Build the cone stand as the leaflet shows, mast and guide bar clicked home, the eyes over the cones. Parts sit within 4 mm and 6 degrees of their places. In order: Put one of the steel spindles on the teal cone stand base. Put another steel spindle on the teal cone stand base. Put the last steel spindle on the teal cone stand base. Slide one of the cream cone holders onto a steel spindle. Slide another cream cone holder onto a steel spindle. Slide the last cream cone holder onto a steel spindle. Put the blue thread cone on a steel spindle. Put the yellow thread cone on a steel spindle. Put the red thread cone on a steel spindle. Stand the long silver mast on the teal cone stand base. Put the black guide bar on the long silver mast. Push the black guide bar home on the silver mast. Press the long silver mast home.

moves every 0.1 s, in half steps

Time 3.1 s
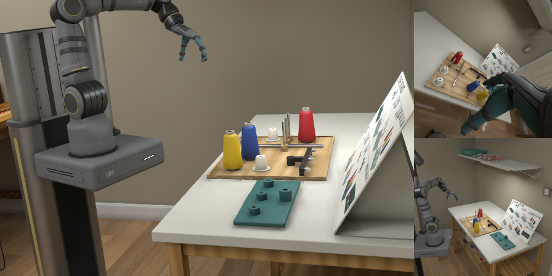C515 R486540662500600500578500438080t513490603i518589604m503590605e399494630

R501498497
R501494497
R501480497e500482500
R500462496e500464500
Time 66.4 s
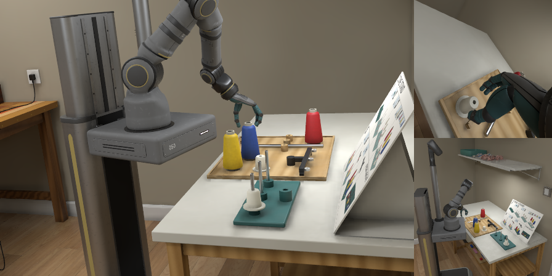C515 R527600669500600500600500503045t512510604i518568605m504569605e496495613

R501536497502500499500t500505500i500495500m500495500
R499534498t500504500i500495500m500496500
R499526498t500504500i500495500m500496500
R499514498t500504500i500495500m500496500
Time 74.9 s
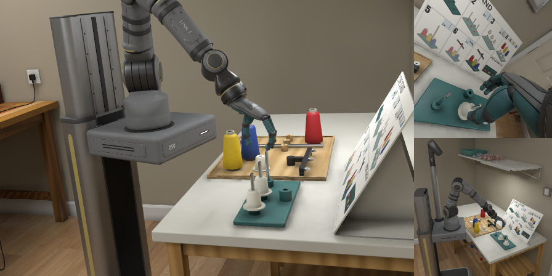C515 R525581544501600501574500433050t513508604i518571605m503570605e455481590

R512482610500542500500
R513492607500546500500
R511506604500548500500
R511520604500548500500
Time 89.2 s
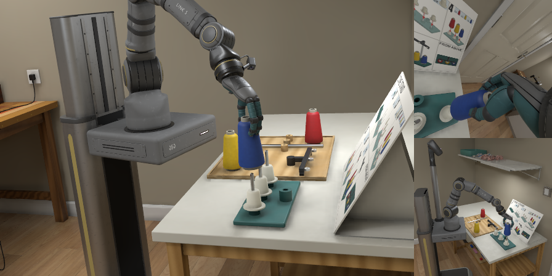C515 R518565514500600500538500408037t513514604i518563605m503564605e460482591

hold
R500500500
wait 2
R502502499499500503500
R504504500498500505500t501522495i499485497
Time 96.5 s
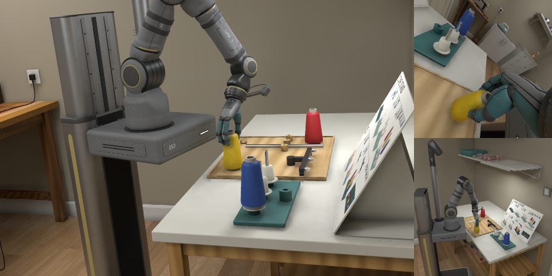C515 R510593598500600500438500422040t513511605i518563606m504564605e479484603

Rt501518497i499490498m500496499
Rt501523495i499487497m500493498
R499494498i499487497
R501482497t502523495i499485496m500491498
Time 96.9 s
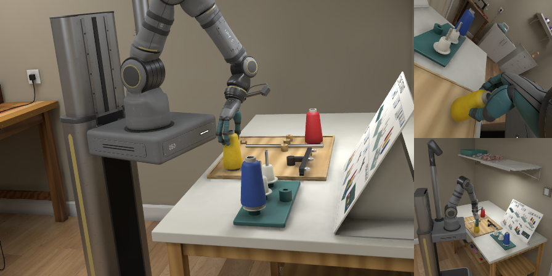C515 R510593598500600500438500422037t513514604i518563605m503564605e479484603

R504464485500498500500t502522495
R508440467500496500500
R512422443500488500500i500485497m501492498
R517410422500478500500
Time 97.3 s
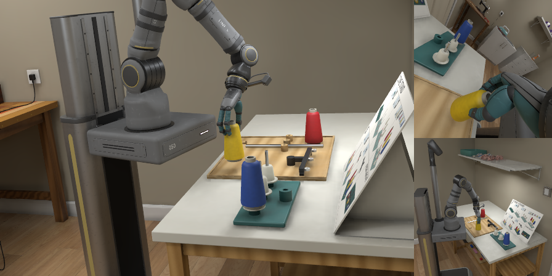C515 R512583592500600500441500419036t513513604i518562605m503563605e472481606

R519412408500466500500
R520418401498458501500
R521428398498454501500
R521436398498452501500
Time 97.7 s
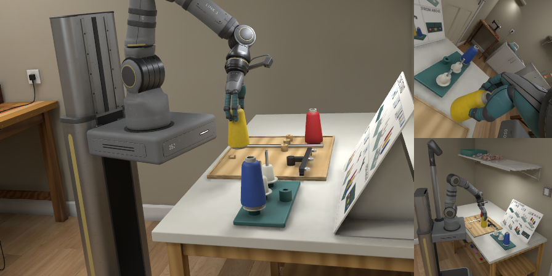C515 R515570576500600500461500408036t513513604i518562605m503563605e461477611

R522446400500452500500
R520454401500452500500
R520464401500452500500
R522470400497450499500
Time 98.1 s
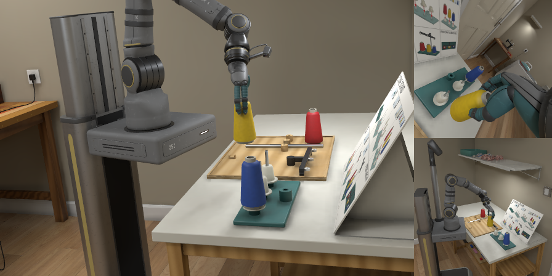C515 R518563561500600501485501401036t513513604i518562605m503563605e456477613

R522480400497450499500
R523490397500452500500
R522502400500458500500
R520514405500468500500
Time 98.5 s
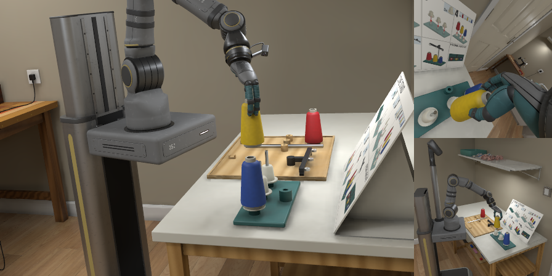C515 R522561543500600500515501401036t513513604i518562605m503563605e458477609

R516524425499480498500
R512526452
R507522474
R502512490500498500500
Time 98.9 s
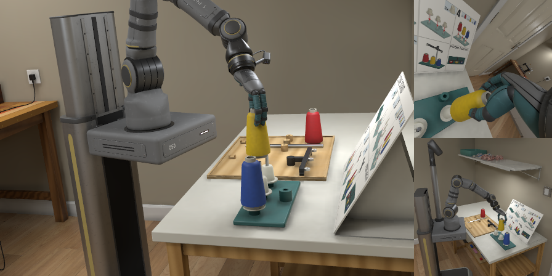C515 R524564534500600500521500402036t513513604i518562605m503563605e462479602

hold
hold
R500500500
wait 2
R504508498498500501500
R503518496
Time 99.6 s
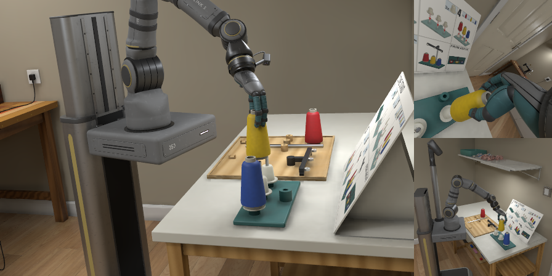C515 R524565534500600500521500402036t513513604i518562605m503563605e462479601

R503530496
R501538497
R502550499
R500560500
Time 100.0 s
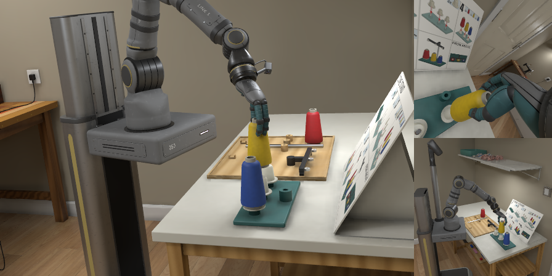C515 R525571534500600499521499402036t513513604i518562605m503563605e465480598

R500566500
R500566500
R500556500
R500544500
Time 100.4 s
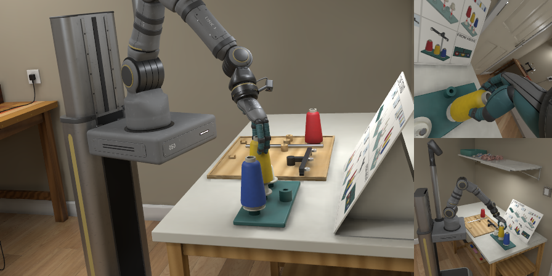C515 R525582534500600500521500402036t513513604i518562605m503563605e469483594

R499532498e511512481
R499522498
R499512498
hold
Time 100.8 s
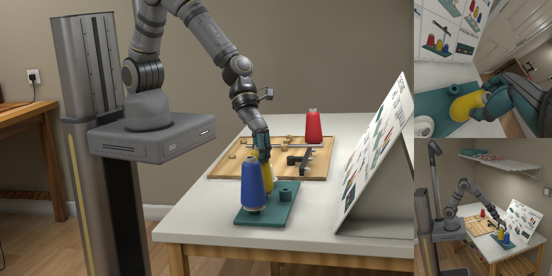C515 R525587534500600499521500402036t513513604i518562605m503563605e471485591

R500502500
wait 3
Rt501512498i499493498m500496499
R499500498t500501500i500499500m500499500
R499498498t500499500i500501500m500501500
R499496498t500499500i500502500m500502500
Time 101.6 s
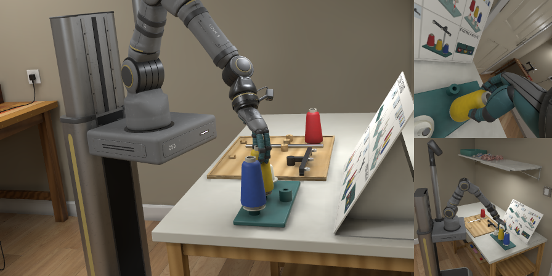C515 R525587534500600499521500402038t513512605i518563605m503563605e471485591

R500488500t500499500i500502500m500503500
R500478500t500498500i500503500m500503500
R500460500t500492500i500509500m500508500
R501446502t500491500i500512500m500510500
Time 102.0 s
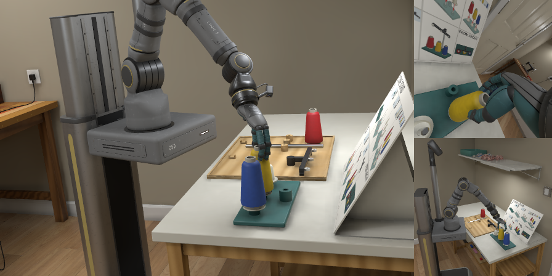C515 R525584534500600499521500402046t513509605i518567606m503568605e470483593

R505442511m500509500
R512446525
R526452552500496500500
R538456577500490500500
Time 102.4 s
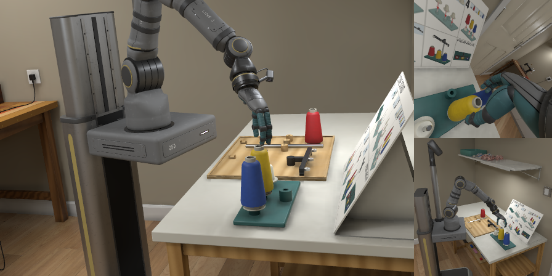C515 R526575536500600499521499402061t513502605i518577605m503576605e466481598

R550460600500480500500
R556464613500474500500
R557470619500468500500i499500500
R559476623501464502500
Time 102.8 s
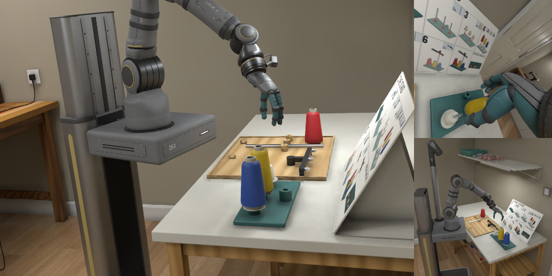C515 R535568556500600499534499406062t513502605i518577605m503577605e463479605

R559482623503462501500
R559486625503460501500
R559492623502458499500
R559496623502458499500
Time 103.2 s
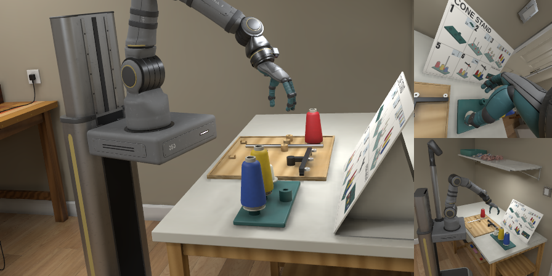C515 R545565577500600499555499416062t513502605i517577605m503577605e462478609

R560500622502458499500
R561504624500458500500
R561508624500458500500
R559512623502458499500
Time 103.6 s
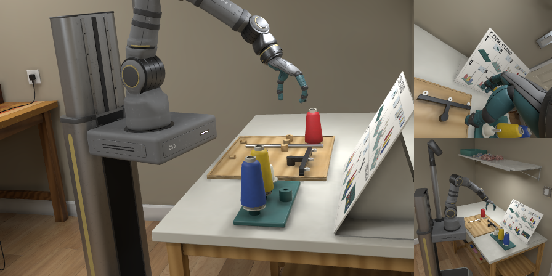C515 R555566598500600499573499432062t513502605i517577605m503577605e467479609

R559516623502460499500
R559520623502460499500e562524485
R558526621502462499500
R557530619502464499500
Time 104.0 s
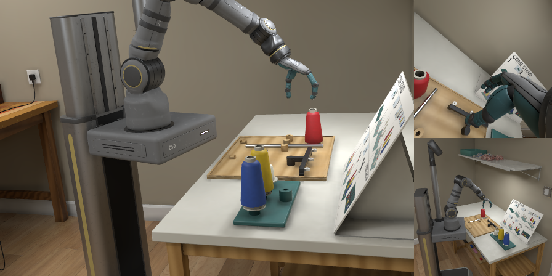C515 R564569616500600499586500449062t513502605i517577605m503577605e477483607

R555536616502468499500
R553540612502472499500
R547542595502480499500
R538540577
